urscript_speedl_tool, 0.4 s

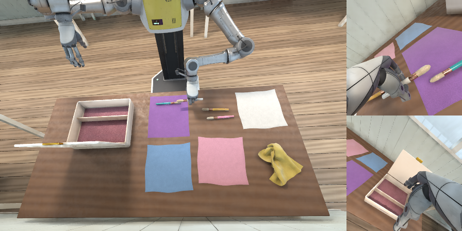R -495 583 639, 0 100 0, 1 0 -100, 104, tips 9 -10 133, 25 112 135, 7 113 135, -11 113 131. L 27 949 569, 0 100 0, -4 0 100, 3, tips 17 -37 122, 19 -65 124, 7 -48 70, -11 -45 62. Base. Camera 999, -8 89 44, 100 9 0

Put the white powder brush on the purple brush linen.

speedl(in_tool([0.000, 0.000, 0.000, 0.00, 0.00, 0.00]), a=5) # right
rq_move(0) # right
set_thumb([0.000, 0.000, 0.000]) # right
set_index([0.000, 0.000, 0.000]) # right
set_middle([0.000, 0.000, 0.000]) # right
set_ring([0.000, 0.000, 0.000]) # right
speedl(in_tool([0.149, -0.003, -0.002, 0.00, 0.02, 0.02]), a=5) # left
rq_move(255) # left
set_thumb([-0.002, 0.002, -0.001]) # left
set_index([0.000, 0.000, 0.000]) # left
set_middle([0.000, 0.000, 0.000]) # left
set_ring([0.000, 0.000, 0.000]) # left
set_base([0.000, 0.000, 0.000])
